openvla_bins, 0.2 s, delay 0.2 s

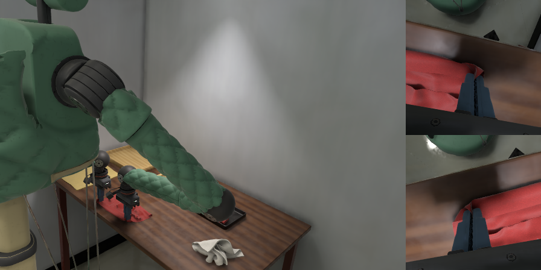R -342 369 1575, -9 93 35, -74 -30 60, 2. L -498 309 1695, -9 93 35, -74 -30 60, 2. Base. Camera 957, 9 -93 -35

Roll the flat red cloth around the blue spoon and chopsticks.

131 118 124 128 128 128 7 132 118 125 128 128 128 7 128 128 128
